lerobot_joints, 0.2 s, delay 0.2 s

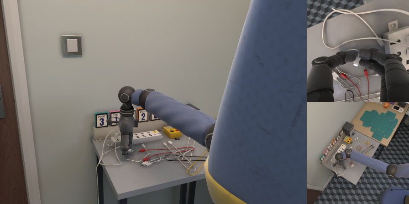R joints 28 2 13 67 -47 -95 77, 869 -303 21, 2 1 -100, 73 -68 1, 6, tips 0 -16 157, 15 12 159, -15 14 159. Torso joints 936. Base. Camera 47 349 602, 67 -67 -31, -69 -72 4
{"j1.pos": 27.8, "j2.pos": 2.1, "j3.pos": 13.1, "j4.pos": 67.2, "j5.pos": -46.5, "j6.pos": -94.7, "j7.pos": 76.6, "grip.pos": 4, "thumb_x.pos": 0.0, "thumb_y.pos": -15.8, "thumb_z.pos": 157.3, "index_x.pos": 15.2, "index_y.pos": 11.6, "index_z.pos": 158.7, "middle_x.pos": -15.2, "middle_y.pos": 14.2, "middle_z.pos": 158.9, "t1.pos": 935.6, "forward.pos": 0.0, "left.pos": 0.0, "turn_left.pos": 0.0}

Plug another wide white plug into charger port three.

{"j1.pos": 20.7, "j2.pos": 6.3, "j3.pos": 12.6, "j4.pos": 79.7, "j5.pos": -42.6, "j6.pos": -81.8, "j7.pos": 79.9, "grip.pos": 0, "thumb_x.pos": 0.0, "thumb_y.pos": -7.8, "thumb_z.pos": 153.2, "index_x.pos": 15.2, "index_y.pos": 4.6, "index_z.pos": 155.7, "middle_x.pos": -15.2, "middle_y.pos": 6.5, "middle_z.pos": 155.8, "t1.pos": 935.8, "forward.pos": 0.0, "left.pos": 0.0, "turn_left.pos": 0.0}
